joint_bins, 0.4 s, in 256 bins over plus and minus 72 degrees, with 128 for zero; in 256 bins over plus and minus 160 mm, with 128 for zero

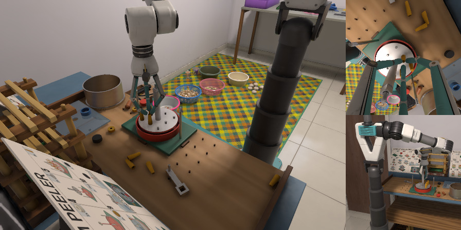R joints 51 60 -81 115 62 -76 127, 461 -293 127, 0 0 -100, 34 -94 0, 11, tips 0 -10 200, 11 7 199, -11 6 200. Torso joints 539. Base. Camera 866 172 567, -60 -53 -60, -65 76 -2

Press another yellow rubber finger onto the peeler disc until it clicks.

128 128 128 127 128 129 128 0 128 132 128 124 126 128 133 126 128 128 128 128 128
